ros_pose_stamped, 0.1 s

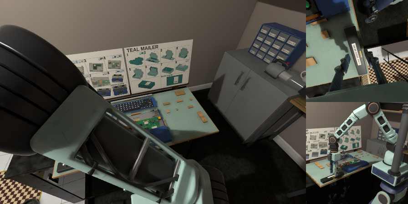R 312 380 70, 0 0 -100, -100 -6 0, 54. Base. Camera -2 117 686, 68 -16 -72, -23 -97 0
pose: {position: {x: 0.3123, y: 0.3796, z: 0.0703}, orientation: {x: -0.727, y: 0.687, z: 0.001, w: 0.000}}
gripper: {position: 0.0543}
base: {forward: 0.0000, left: 0.0000, turn_left: 0.000}

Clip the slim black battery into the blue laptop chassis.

pose: {position: {x: 0.3133, y: 0.3794, z: 0.0633}, orientation: {x: -0.725, y: 0.688, z: 0.002, w: 0.000}}
